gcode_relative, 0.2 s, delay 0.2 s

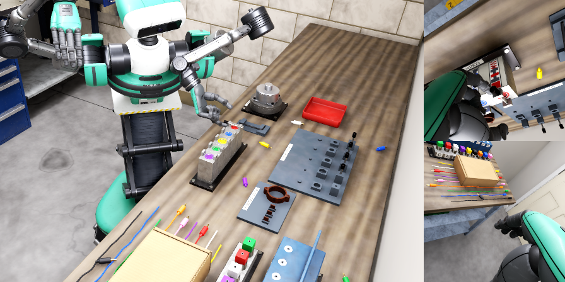R 425 -258 1239, 0 0 -100, 100 0 0, 96, tips 15 -12 123, 21 106 124, 4 106 125, -13 107 122, -28 104 102. L 461 198 1023, 59 80 -10, -10 20 98, 27, tips 15 -27 124, 16 -95 125, 7 -43 74, -10 -39 65, -22 -39 59. Base. Camera 1591 -228 1744, -78 26 -57, 27 96 7

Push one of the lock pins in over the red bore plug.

T1 G91 G1 X0.1 Y0.5 Z0.4
T2 G91 G1 X-5.4 Y-11.5 Z-18.7 A4.0 B1.6 C-3.2 S25.9
T2 M100 (thumb) -0.1 14.1 0.0
T2 M100 (index) -0.4 -4.1 -1.1
M100 (base) 0.2 0.3 0.0
